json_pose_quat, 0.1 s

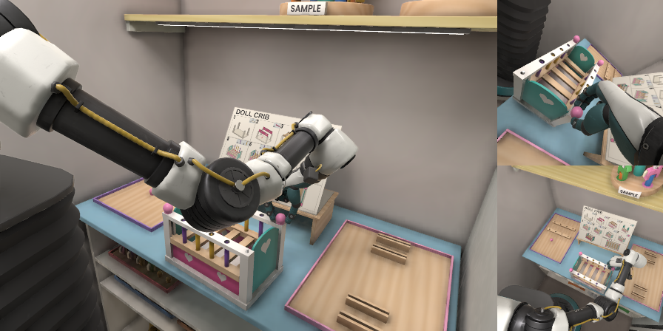R 427 -444 178, 0 1 -100, 14 99 1, 22, tips 15 28 125, 24 65 125, 6 65 125, -10 40 66, -22 39 59. Base. Camera -224 -593 601, 86 32 -40, 36 -93 3
{"arm": {"position": [0.427, -0.444, 0.178], "rotation": [0.002, -0.071, -0.997, -0.003], "gripper": 0.022, "thumb": [0.015, 0.028, 0.125], "index": [0.024, 0.065, 0.125], "middle": [0.006, 0.065, 0.125], "ring": [-0.010, 0.040, 0.066], "little": [-0.022, 0.039, 0.059]}, "base": [0.000, 0.000, 0.000]}

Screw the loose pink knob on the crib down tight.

{"arm": {"rotation": [-0.002, -0.093, -0.996, -0.002], "gripper": 0.019, "thumb": [0.015, 0.026, 0.124], "index": [0.024, 0.061, 0.125], "middle": [0.006, 0.060, 0.125], "ring": [-0.010, 0.040, 0.065], "little": [-0.021, 0.039, 0.059]}}
